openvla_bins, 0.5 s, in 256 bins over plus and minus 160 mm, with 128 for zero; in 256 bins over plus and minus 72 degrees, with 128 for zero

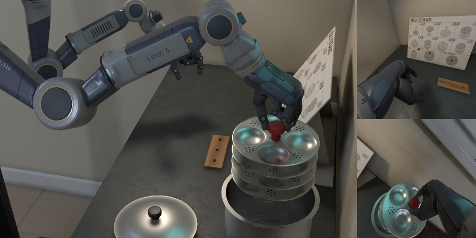R 186 10 956, 3 83 55, 99 6 -14, 13, tips 16 27 125, 15 66 125, 7 45 63, -10 43 56, -22 42 51. L 31 -136 1490, 23 97 10, -92 25 -32, 34, tips 15 -13 124, 15 -80 126, 6 -44 74, -10 -40 67, -22 -39 59. Base. Camera 884, -3 -83 -55

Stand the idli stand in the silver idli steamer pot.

128 142 137 128 128 128 1 127 128 128 128 127 127 128 128 128 128 128 128 128 128 128 128 128 128 128 128 128 90 128 128 128 128 128 128 128 128 128 128 128 128 128 128 128 128 128 128
